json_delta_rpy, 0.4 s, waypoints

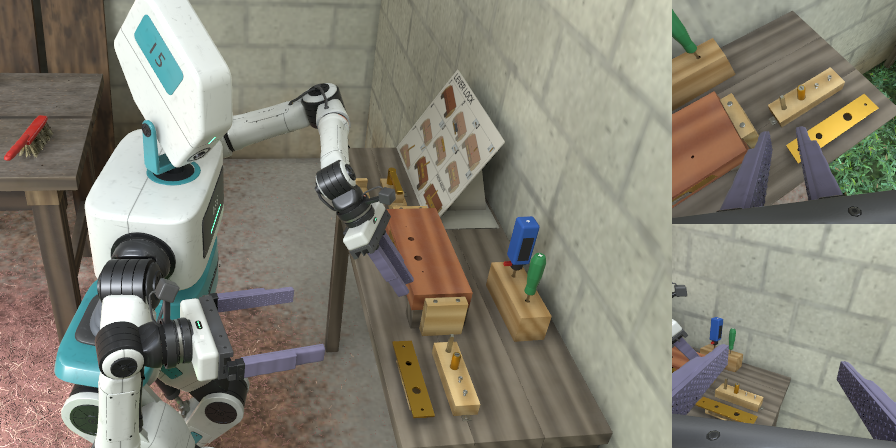R 352 -388 1181, 91 41 -7, 41 -91 6, 128. L 535 -51 994, 60 -16 -79, -25 -97 1, 30. Base. Camera 399 -1190 1944, -1 81 -58, 100 6 7

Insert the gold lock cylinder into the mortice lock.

{"right": {"position": {"x": 0.1, "y": 0.1, "z": 0.0}}, "left": {"position": {"x": 85.3, "y": -54.7, "z": -44.6}, "rotation": {"roll": -1.6, "pitch": -5.6, "yaw": -6.0}}}
